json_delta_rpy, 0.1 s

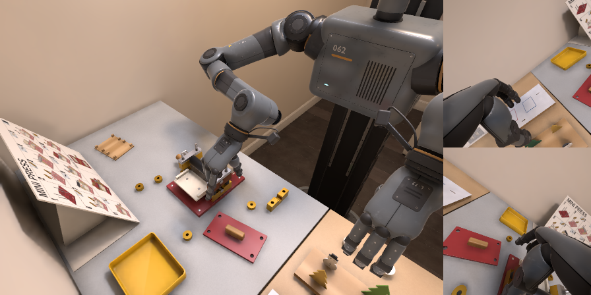R 537 -123 111, 1 0 -100, 99 -14 1, 68, tips 17 -13 122, 29 101 125, 6 43 75, -13 40 67. L 536 217 255, 0 -1 -100, -100 0 0, 58, tips 17 -10 124, 27 -84 125, 6 -84 124, -16 -85 121. Base. Camera 848 213 666, -50 -53 -68, -71 71 -3

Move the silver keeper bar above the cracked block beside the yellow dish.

{"right": {"position": {"x": -4.4, "y": -7.9, "z": 3.0}, "grip": 0.72}}
